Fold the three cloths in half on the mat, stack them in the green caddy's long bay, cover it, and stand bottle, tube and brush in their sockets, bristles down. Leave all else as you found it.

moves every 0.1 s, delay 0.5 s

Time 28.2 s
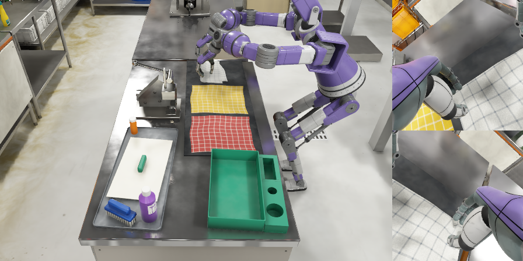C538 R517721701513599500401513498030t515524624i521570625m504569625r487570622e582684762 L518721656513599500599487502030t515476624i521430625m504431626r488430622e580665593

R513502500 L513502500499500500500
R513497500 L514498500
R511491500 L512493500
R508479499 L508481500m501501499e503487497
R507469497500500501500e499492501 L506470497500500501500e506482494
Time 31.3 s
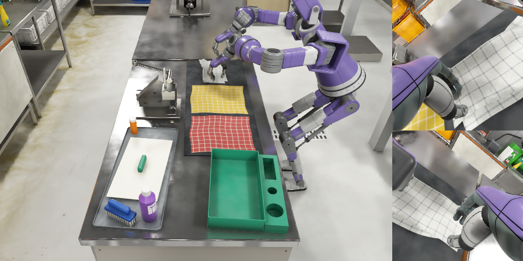C538 R535712696500600500400500500030t515524624i521570625m504570625r487570622e584682766 L529728657508600500600492502030t515476624i521431625m505431625r488430622e582668589

R495500503 L514495500
R495500503 L511488500500500499500
R495500504 L505476500
R495500503 L496468500500500501500
R494500503500499500500 L478467500500500505500e501484503
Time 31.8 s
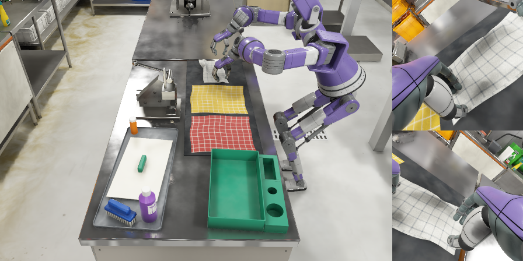C538 R532712698500600500400500499030t515524624i521570625m504570625r487570622e585682767 L536728657507600500600493502031t515476624i521430625m504430625r488430622e583668586

R494500503 L466472500500500507500
L473483500500500505500
hold
hold
hold
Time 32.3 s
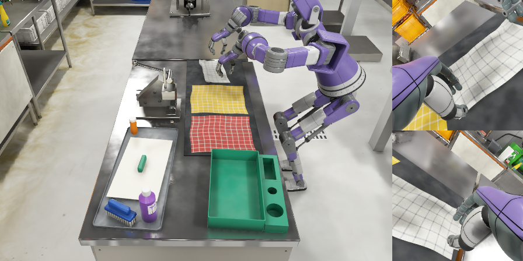C538 R529712700500600500400500499030t515524624i521570625m504570625r487570622e585682767 L538718657506600500600494502030t515476624i521431625m504431626r488430622e585662586

hold
hold
R500501501 L500501500
hold
R500500501
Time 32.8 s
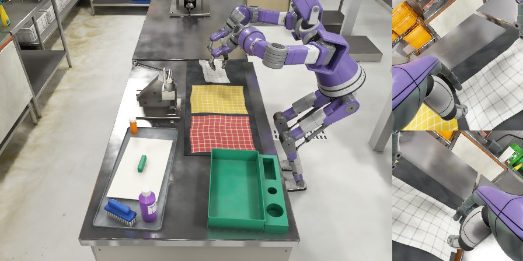C538 R528712700500600500400500498030t515524624i521570625m504570625r487570622e585682767 L529712657500600500600500502030t515476624i521431625m504431626r488430622e584661587

hold
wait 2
B500502500
B500507500
B500512500
B500517500
